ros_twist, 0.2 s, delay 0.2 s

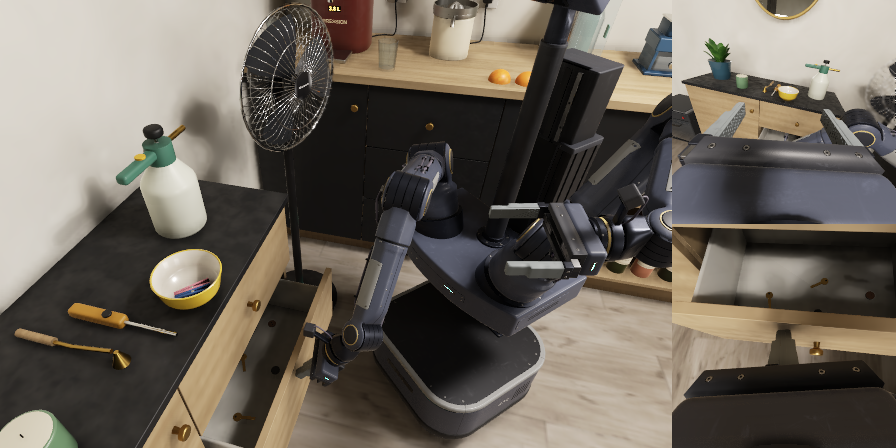R 594 26 169, 52 -37 -77, -57 -82 0, 0. L 336 266 679, 82 -57 -7, -56 -82 5, 110. Camera 797 553 1110, -38 -66 -64, -87 50 0

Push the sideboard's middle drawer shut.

right_twist: {linear: {x: 0.101, y: -0.105, z: -0.001}, angular: {x: 0.00, y: 0.00, z: 0.00}}
right_gripper: {position: 0.000}
left_twist: {linear: {x: 0.000, y: 0.000, z: 0.000}, angular: {x: 0.00, y: 0.00, z: 0.00}}
left_gripper: {position: 0.110}
